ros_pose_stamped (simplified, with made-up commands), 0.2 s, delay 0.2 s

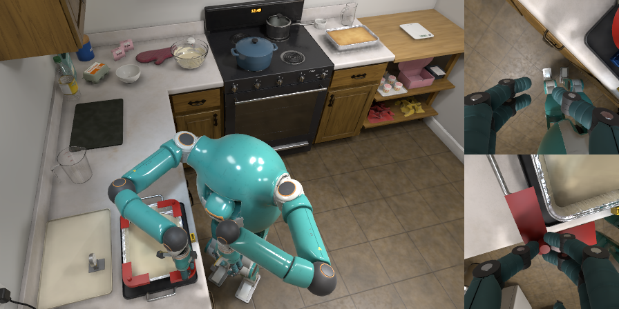R 415 37 1052, -6 4 -100, -86 -50 3, 3, tips 0 -10 145, 12 11 147, -12 8 146. L 338 148 1057, 3 0 -100, -11 -99 0, 24, tips 0 21 146, 12 -20 146, -12 -20 147. Base. Camera 744 404 2187, -57 -34 -75, -51 86 0
right_pose: {position: {x: 0.4151, y: 0.0368, z: 1.0515}, orientation: {x: -0.867, y: 0.498, z: 0.036, w: 0.004}}
right_gripper: {position: 0.0026}
right_thumb: {thumb_x: 0.0000, thumb_y: -0.0102, thumb_z: 0.1453}
right_index: {index_x: 0.0115, index_y: 0.0107, index_z: 0.1467}
right_middle: {middle_x: -0.0115, middle_y: 0.0082, middle_z: 0.1461}
left_pose: {position: {x: 0.3385, y: 0.1482, z: 1.0565}, orientation: {x: -0.998, y: 0.057, z: -0.013, w: 0.000}}
left_gripper: {position: 0.0244}
left_thumb: {thumb_x: 0.0000, thumb_y: 0.0214, thumb_z: 0.1457}
left_index: {index_x: 0.0115, index_y: -0.0202, index_z: 0.1462}
left_middle: {middle_x: -0.0115, middle_y: -0.0201, middle_z: 0.1466}
base: {forward: 0.0000, left: 0.0000, turn_left: 0.000}

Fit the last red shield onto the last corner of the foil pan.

right_pose: {position: {x: 0.4040, y: 0.0118, z: 1.0278}, orientation: {x: -0.869, y: 0.494, z: 0.026, w: -0.013}}
right_gripper: {position: 0.0000}
right_thumb: {thumb_x: 0.0000, thumb_y: 0.0017, thumb_z: 0.1401}
right_index: {index_x: 0.0115, index_y: 0.0004, index_z: 0.1426}
right_middle: {middle_x: -0.0115, middle_y: 0.0009, middle_z: 0.1432}
left_pose: {position: {x: 0.3385, y: 0.1485, z: 1.0563}, orientation: {x: -0.998, y: 0.057, z: -0.013, w: 0.000}}
left_gripper: {position: 0.0243}
left_thumb: {thumb_x: 0.0000, thumb_y: 0.0220, thumb_z: 0.1457}
left_index: {index_x: 0.0115, index_y: -0.0208, index_z: 0.1462}
left_middle: {middle_x: -0.0115, middle_y: -0.0202, middle_z: 0.1464}
